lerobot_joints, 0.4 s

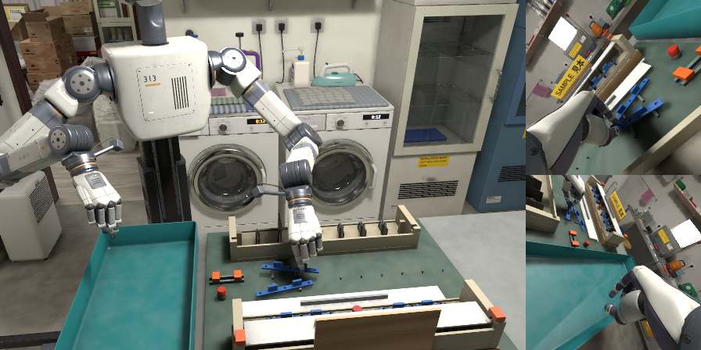R joints 21 56 -19 135 45 -82 23, 466 -254 166, 12 -12 -99, 92 39 6, 4, tips 15 33 124, 16 60 126, 6 44 74, -10 40 66, -22 39 60. L joints 40 30 -45 90 32 -55 9, 660 146 53, 23 5 -97, -85 49 -18, 0, tips 15 -38 124, 16 -54 126, 6 -44 68, -10 -41 60, -21 -40 55. Torso joints 778. Camera 1311 -283 717, -79 39 -47, 45 89 -1
{"right_j1.pos": 21.3, "right_j2.pos": 56.4, "right_j3.pos": -19.4, "right_j4.pos": 134.6, "right_j5.pos": 44.6, "right_j6.pos": -81.9, "right_j7.pos": 22.7, "right_grip.pos": 4, "right_thumb_x.pos": 14.6, "right_thumb_y.pos": 33.1, "right_thumb_z.pos": 124.0, "right_index_x.pos": 15.5, "right_index_y.pos": 60.3, "right_index_z.pos": 125.5, "right_middle_x.pos": 6.4, "right_middle_y.pos": 43.7, "right_middle_z.pos": 74.0, "right_ring_x.pos": -9.7, "right_ring_y.pos": 40.3, "right_ring_z.pos": 65.9, "right_little_x.pos": -21.5, "right_little_y.pos": 38.9, "right_little_z.pos": 59.6, "left_j1.pos": 40.3, "left_j2.pos": 30.4, "left_j3.pos": -44.6, "left_j4.pos": 90.1, "left_j5.pos": 31.9, "left_j6.pos": -55.4, "left_j7.pos": 9.4, "left_grip.pos": 0, "left_thumb_x.pos": 14.7, "left_thumb_y.pos": -38.4, "left_thumb_z.pos": 124.1, "left_index_x.pos": 16.2, "left_index_y.pos": -54.3, "left_index_z.pos": 125.7, "left_middle_x.pos": 6.4, "left_middle_y.pos": -43.6, "left_middle_z.pos": 67.7, "left_ring_x.pos": -9.8, "left_ring_y.pos": -40.6, "left_ring_z.pos": 60.3, "left_little_x.pos": -20.7, "left_little_y.pos": -40.0, "left_little_z.pos": 54.6, "t1.pos": 778.4}

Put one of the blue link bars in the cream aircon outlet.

{"right_j1.pos": 21.3, "right_j2.pos": 56.4, "right_j3.pos": -19.4, "right_j4.pos": 134.7, "right_j5.pos": 44.6, "right_j6.pos": -82.0, "right_j7.pos": 22.8, "right_grip.pos": 4, "right_thumb_x.pos": 14.6, "right_thumb_y.pos": 32.4, "right_thumb_z.pos": 123.9, "right_index_x.pos": 15.4, "right_index_y.pos": 60.2, "right_index_z.pos": 125.5, "right_middle_x.pos": 6.4, "right_middle_y.pos": 43.7, "right_middle_z.pos": 73.8, "right_ring_x.pos": -9.7, "right_ring_y.pos": 40.1, "right_ring_z.pos": 65.0, "right_little_x.pos": -21.0, "right_little_y.pos": 39.0, "right_little_z.pos": 59.2, "left_j1.pos": 37.8, "left_j2.pos": 35.8, "left_j3.pos": -41.5, "left_j4.pos": 105.1, "left_j5.pos": 29.5, "left_j6.pos": -66.2, "left_j7.pos": 17.7, "left_grip.pos": 0, "left_thumb_x.pos": 15.7, "left_thumb_y.pos": -50.3, "left_thumb_z.pos": 119.9, "left_index_x.pos": 18.0, "left_index_y.pos": -42.8, "left_index_z.pos": 121.5, "left_middle_x.pos": 6.4, "left_middle_y.pos": -43.7, "left_middle_z.pos": 63.8, "left_ring_x.pos": -9.6, "left_ring_y.pos": -41.8, "left_ring_z.pos": 56.4, "left_little_x.pos": -20.7, "left_little_y.pos": -39.9, "left_little_z.pos": 52.8, "t1.pos": 778.3}
